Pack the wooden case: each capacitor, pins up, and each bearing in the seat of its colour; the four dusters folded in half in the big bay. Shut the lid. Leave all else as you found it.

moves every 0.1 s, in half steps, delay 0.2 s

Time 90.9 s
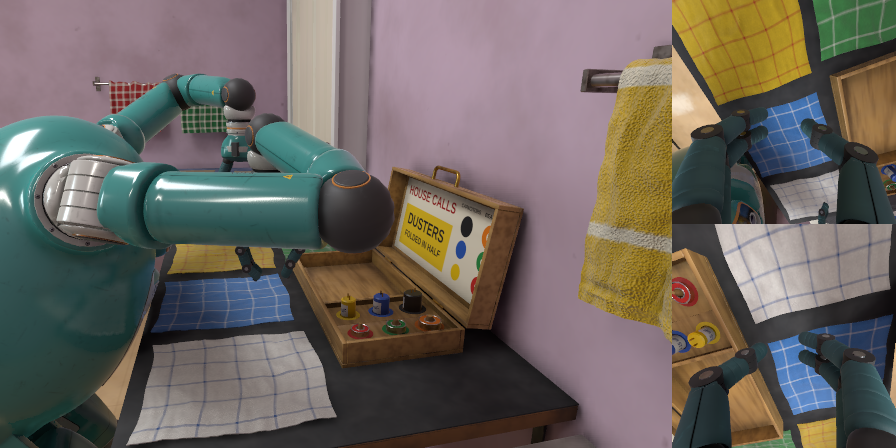C514 R473575445500600500400500496031t500474645i512523646m488522646e508533382 L449559519500600500600500490036t500527646i512474647m488474647e400498575

R465504520502484501500 L488540473500472500500
R466504518502484501500 L486538472500472500500
R466506518500484500500e505498544 L486538472500472500500
R469512517500486500500e501484538 L488540473500478500500
R469518517500492500500e502488536 L490542474498486499500
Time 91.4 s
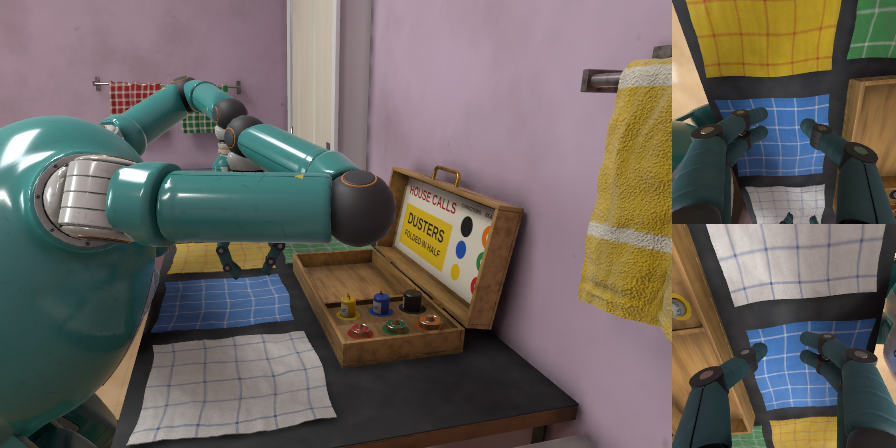C514 R464576451500600500402500481036t500473645i512525646m488525646e510534394 L446570512500600501599500517036t500527646i512474647m488474647e406499574

R471524516e501504538 L489544475
R471528516e499534541 L489544475500498500500
R474528515e497558542 L490540478
R479526513e491570540 L493536482
R485520509e492558529 L494528484
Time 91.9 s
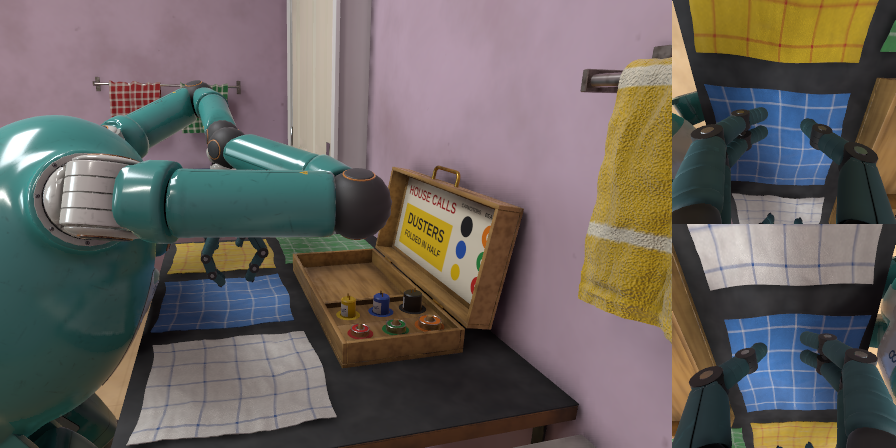C514 R456583455500600500403500477036t500473645i512526646m488525646e510539406 L443581505500600501597500523036t500527646i512474647m488474647e415502571

R489514506500498500500e494534519 L496518489
R492508503e495516511 L498512495
hold
L500500500
R500502500
